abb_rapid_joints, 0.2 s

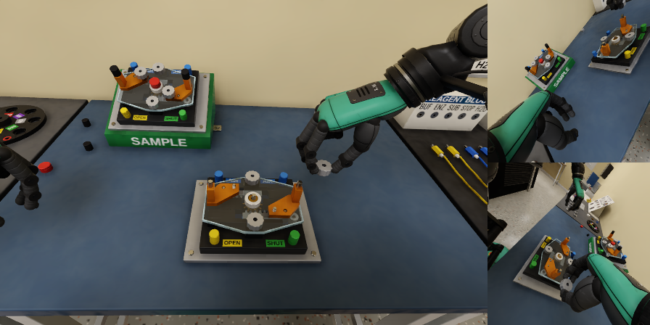R joints 140 89 -115 126 119 -68 -33, 399 -235 126, 0 2 -100, 37 93 2, 18, tips 15 32 124, 23 65 125, 5 65 124, -10 43 56, -22 42 51. L joints 40 68 -11 133 82 -81 10, 428 204 109, 0 0 -100, -77 64 0, 21, tips 15 -28 125, 24 -65 126, 6 -64 126, -10 -40 66, -22 -39 60. Torso joints 181. Base. Head -16 32. Camera 175 -24 380, 69 -23 -68, -26 -96 5
T_ROB_R: MoveAbsJ [140.5,89.3,-114.9,125.8,119.0,-68.2,-33.2], vmax, fine, tool0;
T_ROB_R: g_MoveTo 17.9;
T_ROB_R: Set_thumb [14.8,31.9,123.5];
T_ROB_R: Set_index [23.3,64.8,124.6];
T_ROB_R: Set_middle [5.1,64.9,124.3];
T_ROB_R: Set_ring [-10.1,42.8,55.7];
T_ROB_R: Set_little [-22.0,42.1,50.8];
T_ROB_L: MoveAbsJ [40.4,67.5,-11.0,133.2,81.6,-81.2,9.8], vmax, fine, tool0;
T_ROB_L: g_MoveTo 21.2;
T_ROB_L: Set_thumb [14.6,-28.4,124.6];
T_ROB_L: Set_index [24.0,-64.6,125.7];
T_ROB_L: Set_middle [6.2,-64.5,125.6];
T_ROB_L: Set_ring [-10.1,-40.0,66.2];
T_ROB_L: Set_little [-21.6,-38.8,59.6];
Set_torso [181.3];
Set_base [0.0,0.0,0.0];
Set_head [-15.6,31.9];

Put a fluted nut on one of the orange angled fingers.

T_ROB_R: MoveAbsJ [137.9,78.8,-113.7,125.7,118.2,-59.9,-25.4], vmax, fine, tool0;
T_ROB_R: g_MoveTo 3.4;
T_ROB_R: Set_thumb [17.8,58.9,112.5];
T_ROB_R: Set_index [21.3,49.8,119.7];
T_ROB_R: Set_middle [6.1,50.9,118.3];
T_ROB_R: Set_ring [-10.3,42.9,55.3];
T_ROB_R: Set_little [-21.6,42.1,51.0];
T_ROB_L: MoveAbsJ [40.3,67.5,-10.9,133.2,81.7,-81.1,9.7], vmax, fine, tool0;
T_ROB_L: g_MoveTo 21.4;
T_ROB_L: Set_thumb [14.7,-27.8,124.5];
T_ROB_L: Set_ring [-10.2,-40.2,65.6];
T_ROB_L: Set_little [-21.3,-38.8,59.7];
Set_head [-15.8,31.9];
